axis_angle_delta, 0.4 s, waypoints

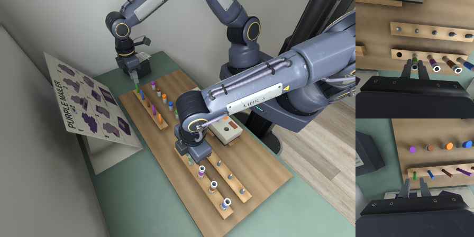R 560 -342 120, 0 0 -100, 6 100 0, 26. L 587 81 102, 0 0 -100, 6 100 0, 17. Camera 742 252 611, -33 -50 -80, -80 59 -4

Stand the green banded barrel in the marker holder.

right position: 0.0 0.0 0.0
left position: 0.0 0.1 1.3; rotation: 0.06 0.13 -0.99 0.5; gripper: 0.9
